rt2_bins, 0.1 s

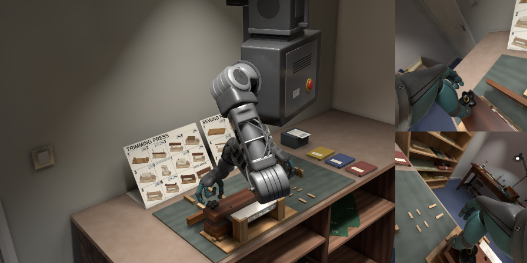R 60 -157 162, -2 2 -100, -99 -12 2, 57, tips 17 12 124, 24 84 125, 6 84 125, -10 40 66. L 182 194 188, 1 0 -100, -58 -81 0, 56, tips 15 -12 124, 24 -82 126, 6 -82 125, -10 -40 67. Base. Camera -661 1316 1059, 57 -72 -39, -80 -60 -6

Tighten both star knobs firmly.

0 128 128 128 128 128 128 101 128 128 128 128 128 128 128 128 128 128 128 128 128 128 128 128 128 128 107 128 128 128 128 128 128 128 128 128 128 128 128 128 128 128
